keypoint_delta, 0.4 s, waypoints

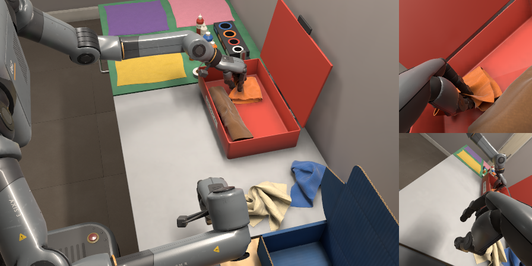R 25 863 576, -1 100 8, -15 -8 99, 20, tips 17 21 124, 26 71 125, 6 44 75, -13 41 66. L 141 943 1132, 23 97 2, -97 23 -10, 0, tips 14 -33 124, 24 -48 124, 6 -45 64, -14 -43 56. Base. Camera 971, 0 72 69, 100 -1 0

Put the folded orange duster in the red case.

R500500500501500496499499505t500500500i500500500m500499499r500500501 L501500500495502499505499500t503505499i502484501m500501508r500502507 B500500500
